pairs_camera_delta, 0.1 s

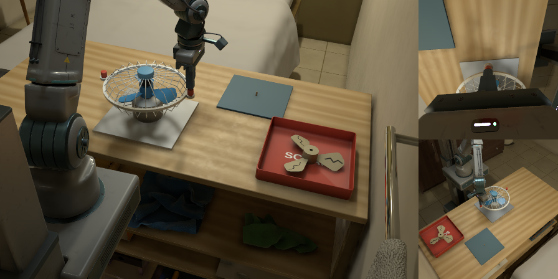R -53 -158 1239, -3 77 63, -29 60 -75, 0. Base. Camera 816, 4 -78 -63

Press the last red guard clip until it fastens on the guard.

position x=-2 y=-26 z=-39 rotation rx=+0.0 ry=+0.4 rz=+0.3 grip=+40 | base forward=+0 left=+0 turn_left=+0.0
